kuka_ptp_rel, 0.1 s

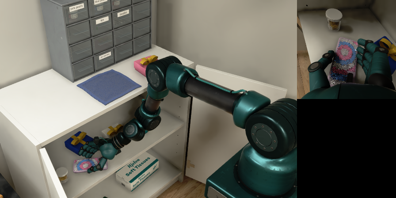R joints 97 91 76 -48 -15 10, 184 -685 480, 67 -47 -57, -40 -88 25, 61, tips 0 -44 145, 35 36 147, 12 36 147, -12 36 147, -35 42 147. Camera 729 241 1542, -57 -58 -57, -72 70 0

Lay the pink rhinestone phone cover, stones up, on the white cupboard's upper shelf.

PTP_REL {A1 0.02, A2 -0.82, A3 1.23, A4 -0.24, A5 -0.53, A6 -0.07}
GRIP(80.3)
SET_thumb({thumb_x 0.0, thumb_y -3.2, thumb_z 0.0})
SET_index({index_x 0.0, index_y 4.9, index_z 0.0})
SET_middle({middle_x 0.0, middle_y 4.9, middle_z 0.0})
SET_ring({ring_x 0.0, ring_y 4.9, ring_z 0.0})
SET_little({little_x 0.0, little_y 3.3, little_z 0.0})
